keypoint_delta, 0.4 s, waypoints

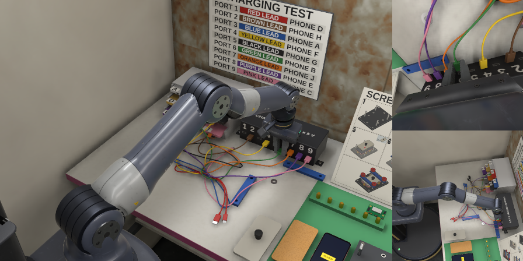R 252 940 1079, 7 99 9, -83 0 56, 15. Base. Camera 980, -1 62 78, 100 2 0

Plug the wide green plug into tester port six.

R501500504494501501506501493 B500500500
